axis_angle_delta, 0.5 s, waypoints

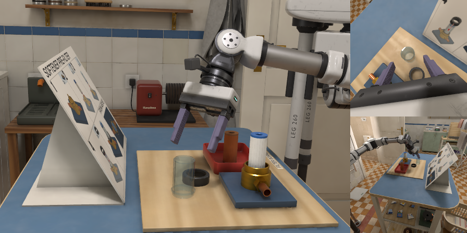R 872 -221 112, 57 -7 -82, -11 -99 1, 76. Base. Camera 1633 107 371, -87 -43 -24, -45 89 3

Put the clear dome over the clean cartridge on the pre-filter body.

position: 4.5 -0.5 -6.5
base: 0.0 0.0 0.0
